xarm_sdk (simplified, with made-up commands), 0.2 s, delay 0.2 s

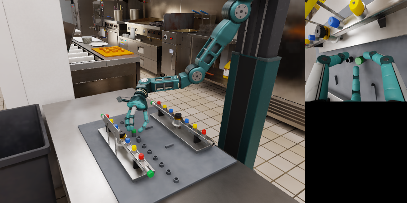R 605 -24 55, 41 45 -79, -53 -58 -61, 42, tips 0 -29 152, 25 15 153, -25 15 152. Base. Camera 937 762 571, -44 -80 -41, -88 48 0
arm.set_servo_cartesian([605.2, -24.1, 54.7, -142.1, 0.1, -42.5])
arm.set_gripper_position(240)
arm.move_thumb(0.0, -29.0, 152.3)
arm.move_index(25.5, 14.7, 152.8)
arm.move_middle(-25.2, 14.6, 151.9)
base.move(0.0, 0.0, 0.0)

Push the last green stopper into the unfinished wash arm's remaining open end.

arm.set_gripper_position(76)
arm.move_thumb(0.0, -29.6, 152.3)
arm.move_index(5.7, 2.8, 150.7)
arm.move_middle(-5.7, 2.8, 151.1)
